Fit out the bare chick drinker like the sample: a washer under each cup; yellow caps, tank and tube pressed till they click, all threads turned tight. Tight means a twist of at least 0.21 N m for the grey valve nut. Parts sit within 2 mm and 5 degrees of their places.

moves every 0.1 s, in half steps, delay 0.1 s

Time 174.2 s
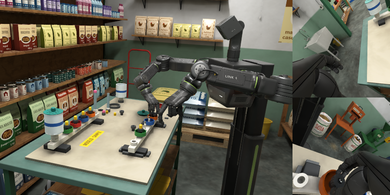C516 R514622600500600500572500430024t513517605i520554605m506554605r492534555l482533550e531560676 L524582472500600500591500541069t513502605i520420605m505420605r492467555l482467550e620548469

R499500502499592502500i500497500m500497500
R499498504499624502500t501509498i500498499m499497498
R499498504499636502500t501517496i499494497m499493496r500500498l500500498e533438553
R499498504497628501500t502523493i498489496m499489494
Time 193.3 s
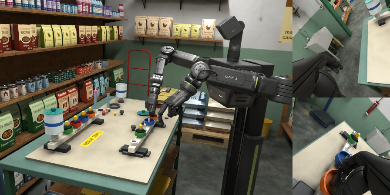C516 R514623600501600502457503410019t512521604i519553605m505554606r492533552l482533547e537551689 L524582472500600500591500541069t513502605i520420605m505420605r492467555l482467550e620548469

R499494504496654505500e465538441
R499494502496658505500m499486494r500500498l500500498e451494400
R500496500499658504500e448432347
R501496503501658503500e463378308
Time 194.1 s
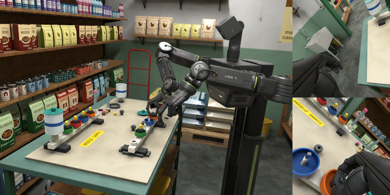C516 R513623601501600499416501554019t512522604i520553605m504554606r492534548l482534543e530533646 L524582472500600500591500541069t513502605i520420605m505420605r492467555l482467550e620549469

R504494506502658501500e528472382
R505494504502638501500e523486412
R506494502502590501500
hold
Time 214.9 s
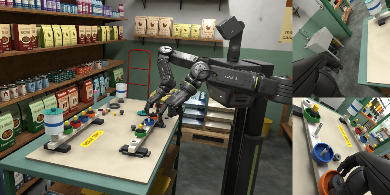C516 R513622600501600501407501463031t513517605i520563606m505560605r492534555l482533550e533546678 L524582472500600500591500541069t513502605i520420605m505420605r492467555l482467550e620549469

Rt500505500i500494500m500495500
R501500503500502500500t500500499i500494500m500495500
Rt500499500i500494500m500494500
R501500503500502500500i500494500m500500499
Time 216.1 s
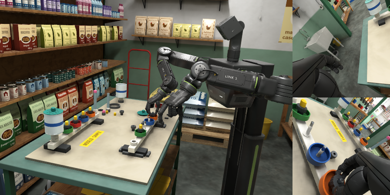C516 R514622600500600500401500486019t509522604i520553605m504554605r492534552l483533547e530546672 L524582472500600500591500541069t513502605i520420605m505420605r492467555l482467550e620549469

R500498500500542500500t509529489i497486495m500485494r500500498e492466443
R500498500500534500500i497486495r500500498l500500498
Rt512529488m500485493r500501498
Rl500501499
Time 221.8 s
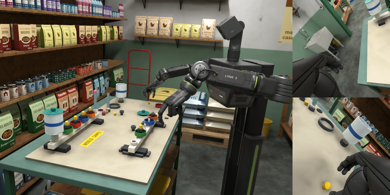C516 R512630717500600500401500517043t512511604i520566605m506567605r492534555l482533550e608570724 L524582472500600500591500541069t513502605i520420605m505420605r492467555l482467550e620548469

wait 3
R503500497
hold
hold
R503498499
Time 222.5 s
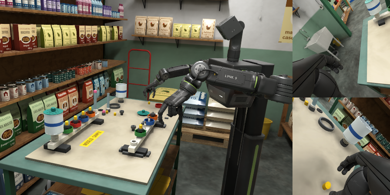C516 R512630716500600500401500517043t512511604i520566605m506567605r492534555l482533550e608570724 L524582472500600500591500541069t513502605i520420605m505420605r492467555l482467550e620548469

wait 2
R500518500t501505500i500495500m500496500
R500536500
R500552500t500505500m500495500
R500554500t500506500i500497500
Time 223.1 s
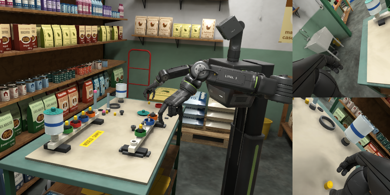C516 R512634716500600500401500517034t513516604i520562605m506563605r492534555l482533550e606569724 L524582472500600500591500541069t513502605i520420605m505420605r492467555l482467550e620548469

R500546500t500500501i500499500
R502534501t500506499i499496499m499497499
Rt500499500i500501500m499500500
hold
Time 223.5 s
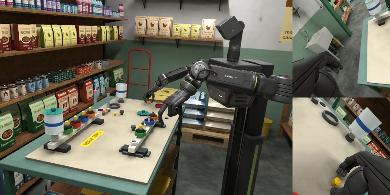C516 R512641717500600500401500517027t513520604i520559605m505560604r492534555l482533550e604569724 L524582472500600500591500541069t513502605i520420605m505420605r492467555l482467550e620548469

Rm500501501
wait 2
Rt500505500i500495500m500495500
hold
Ri500495500m500495500
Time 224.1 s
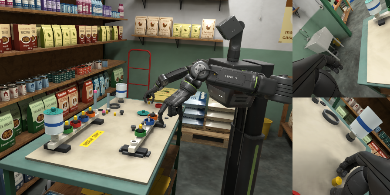C516 R512641717500600500401500517026t513520604i520559605m505559605r492534555l482533550e603569724 L524582472500600500591500541069t513502605i520420605m505420605r492467555l482467550e620548469

Rt500504500i500495500m500495500
R503500499498502499500i500495500m500495500
Rt500503500i500495500m500495500
Rt500503500i500494500m500495500
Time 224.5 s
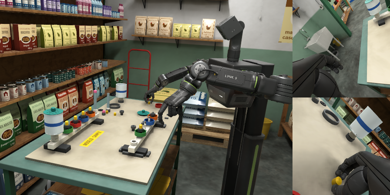C516 R512641717500600500402500517016t513524604i520553605m505552605r492534555l482533550e603569724 L524582472500600500591500541069t513502605i520420605m505420605r492467555l482467550e620548469

R502498501500502500500t500504500i500494500m500495500
Rt500502500i500494500m500494500
R502496501i499498499m500498499
R502488501t501508498i499497498m500498498r500500499l500500499e509508499
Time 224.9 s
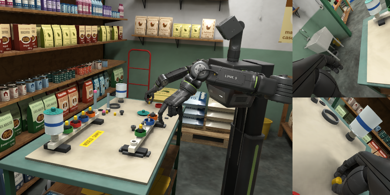C516 R512641717500600500402500518010t513525605i521547606m505548606r492534555l482533550e603569724 L524582472500600500591500541069t513502605i520420605m505420605r492467555l482467550e620548469

R501474498t501513496i499496498m500496497r500500497l500500498
R497454486500494500500t501514496
R491438469500484500500i499494498m500494497l501500498
R480436434499476502500r500500498l501500498
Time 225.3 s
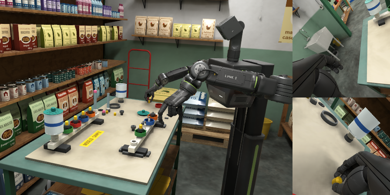C516 R511637716500600500401500517009t513527604i520548606m505549605r492534553l482533548e605570724 L524582472500600500591500541069t513502605i520420605m505420605r492467555l482467550e620548469

R471446403499470502500i498493497m500493497r500500498
R468458378500466500500r500500498l500500498
R468466367500464500500
R472472363500464500500i499494498r500500498l500500498
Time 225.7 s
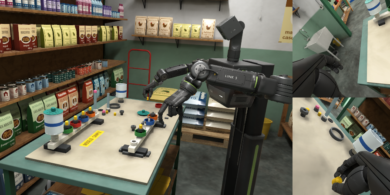C516 R507628701500600500400500501009t513527604i520548605m506548605r492533551l482533545e598567725 L524582472500600500591500541069t513502605i520420605m505420605r492467555l482467550e620548469

R477472360500466500500
R481474360500466500500
R486474358498464499500r500501499l500501499
R493474358497464501500
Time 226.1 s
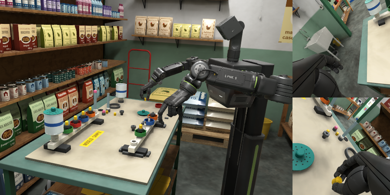C516 R502624678500600501402500481009t513527604i521548605m506548605r492533549l482533544e585564723 L524582472500600500591500541069t513502605i520420605m505420605r492467555l482467550e620549469

R497472357497464501500
R503472360497464501500e412472468 Le497500501
R509472360500464500500r500501499l500501499
R514472359500464500500
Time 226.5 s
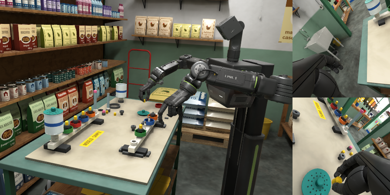C516 R501620655500600500407500462009t513527604i521548605m506548605r492534548l482534543e571560718 L524582472500600500591500541069t513502605i520420605m505420605r492467555l482467550e620549469

R520474360500466500500
R524474361498466499500
R530474361498464499500t501512496r499501499e412468434
R536474364497464501500e418466430
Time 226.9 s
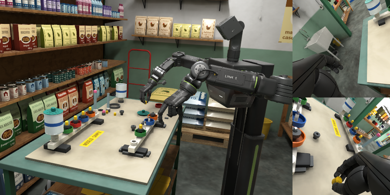C516 R504616632500600500416500445009t513527604i521548605m506548605r492535547l482535542e556555709 L524582472500600500591500541069t513502605i520420605m505420605r492467555l482467550e620549469

R539474365497464501500
R543478373498466499500
R543482384500470500500
R535498409500474500500
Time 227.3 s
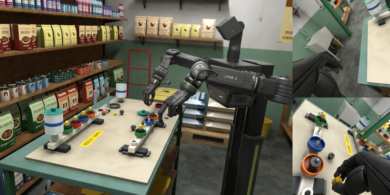C516 R510612611500600500429500430009t513527604i521548605m506548605r491536547l482535542e544550697 L524582472500600500591500541069t513502605i520420605m505420605r492467555l482467550e620549469

R529512436498480499500
R517514466
R509510487497494501500
hold
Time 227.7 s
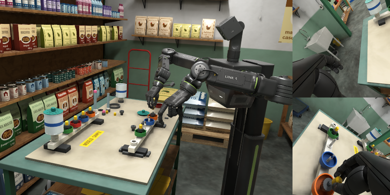C516 R514613600500600500437500423009t513527604i521548605m506548605r491536547l482535542e539550691 L524582472500600500591500541069t513502605i520420605m505420605r492467555l482467550e620549469

hold
hold
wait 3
R500500504
hold
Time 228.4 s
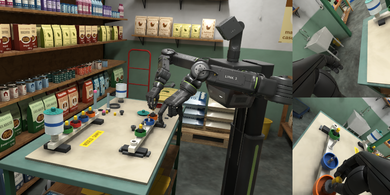C516 R514614600500600499437499422009t513527604i521548605m506548605r491536547l482535542e539550691 L524582472500600500591500541069t513502605i520420605m505420605r492467555l482467550e620549469

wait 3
R503500503
R502500505
R504506506
R502510505
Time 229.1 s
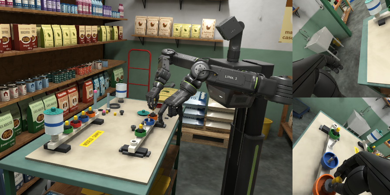C516 R514614600500600499437499422009t513527604i521548605m506548605r491536547l482535542e540551692 L524582472500600500591500541069t513502605i520420605m505420605r492467555l482467550e620549469

R503514503
R501514503t502512496
R502514501
R502514501
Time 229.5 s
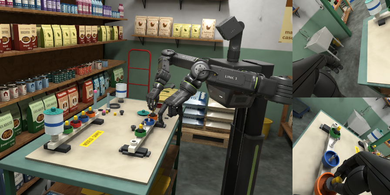C516 R514616601500600499437499422008t513527604i521548605m506548605r491536547l482535542e539552692 L524582472500600500591500541069t513502605i520420605m505420605r492467555l482467550e620549469

R502498501
R501498503
hold
hold
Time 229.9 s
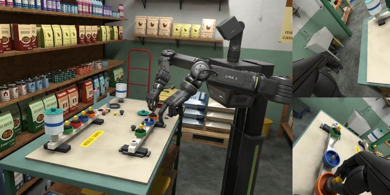C516 R514616601500600499437499422009t514526604i521547605m506548605r491536547l482535542e539552691 L524582472500600500591500541069t513502605i520420605m505420605r492467555l482467550e620549469

hold
hold
hold
R502502501
R502504501
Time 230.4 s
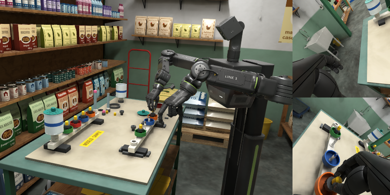C516 R514616601500600499437499422009t514526604i521547605m506548605r491536547l482535542e539552692 L524582472500600500591500541069t513502605i520420605m505420605r492467555l482467550e620549469

R501508503
R501512503
R501512503
R501498503t501513496i499495499m499495498
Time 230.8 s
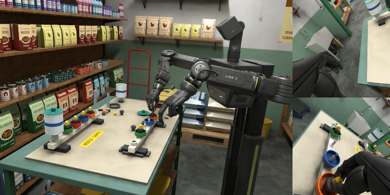C516 R514617601499600499437499422009t514526604i520547605m506548605r491536547l482535542e539553691 L524582472500600500591500541069t513502605i520420605m505420605r492467555l482467550e620549469

hold
hold
hold
hold
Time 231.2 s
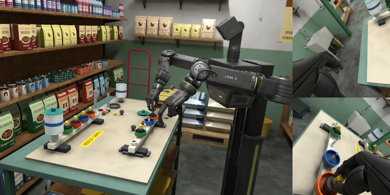C516 R514617601500600499437499422007t514528604i521547606m505548605r491536547l482535542e539552692 L524582472500600500591500541069t513502605i520420605m505420605r492467555l482467550e620549469

hold
R502498501
R502496501
R504494501t499511497i498494498
R507496503
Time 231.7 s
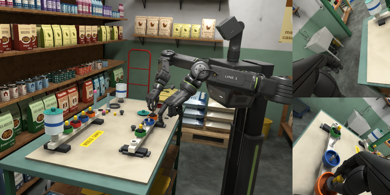C516 R514616601500600499437499422007t514528604i521547606m505548605r491536547l482535542e539552692 L524582472500600500591500541069t513502605i520420605m505420605r492467555l482467550e620549469

R507500503
R506506502
R503510503
R503512503
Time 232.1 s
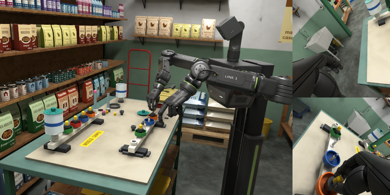C516 R515616601500600499437499422008t513527604i520547606m505548605r491536547l482535542e539553692 L524582472500600500591500541069t513502605i520420605m505420605r492467555l482467550e620549469

R503510503
hold
R502498501
hold
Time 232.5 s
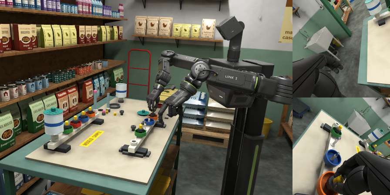C516 R515617601499600499437499422007t513527604i520547606m505548605r491536547l482535542e539553692 L524582472500600500591500541069t513502605i520420605m505420605r492467555l482467550e620549469

hold
hold
hold
hold
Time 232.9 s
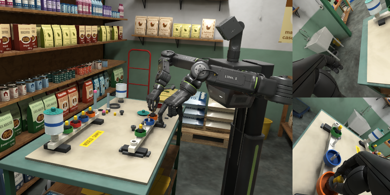C516 R515617601500600499437499422007t513527604i520547606m505548605r491536547l482535542e539553692 L524582472500600500591500541069t513502605i520420605m505420605r492467555l482467550e620549469

R501500503
R501502503
R501504503
R502508501
hold
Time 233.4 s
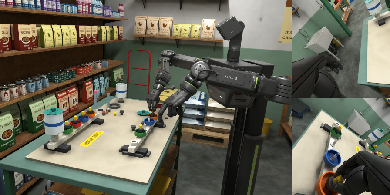C516 R515617601500600499437499422007t513527604i520547606m505548605r491536547l482535542e539553692 L524582472500600500591500541069t513502605i520420605m505420605r492467555l482467550e620549469

R501500503
R501498503
hold
hold
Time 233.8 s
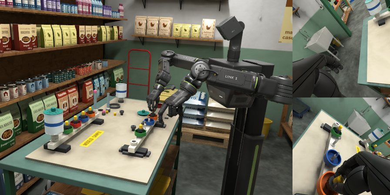C516 R515617601500600499437499422007t513527604i520547606m505548605r491536547l482535542e539553692 L524582472500600500591500541069t513502605i520420605m505420605r492467555l482467550e620549469

hold
hold
Rm500496499
Rt500505498i499497499m500498499
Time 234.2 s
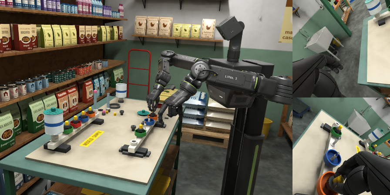C516 R515617601500600499437499422007t513528604i520547606m505548605r491536547l482535542e539553692 L524582472500600500591500541069t513502605i520420605m505420605r492467555l482467550e620549469

Rt500499500i500501500m500500499
Rt500499500m500501500
R502496501500502500500t500499500i500502500m500502500
R502480501500500500500t500498500i500502500m500502500
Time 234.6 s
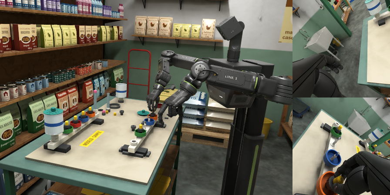C516 R515617601500600499437499422010t512526604i520548606m505549605r491536547l482535542e539553692 L524582472500600500591500541069t513502605i520420605m505420605r492467555l482467550e620549469

R501464498t500497500i500503500m500503500
R488464487t500492500i500511499m500510500r500498502l500499501
R474476473r500498505l500498504
R473492470t500496500r500499504l500499503
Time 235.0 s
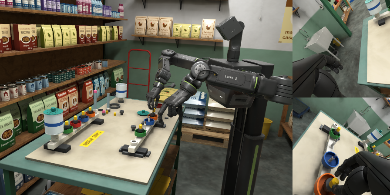C516 R514613600500600499437499422023t512520604i520556605m505557605r491534548l481535543e539551690 L524582472500600500591500541069t513502605i520420605m505420605r492467555l482467550e620549469

R479504477r500501504l501499505
R490508487m501501500r500500504
R497510497500500500500r500500504l501499503
R501512503r500500502
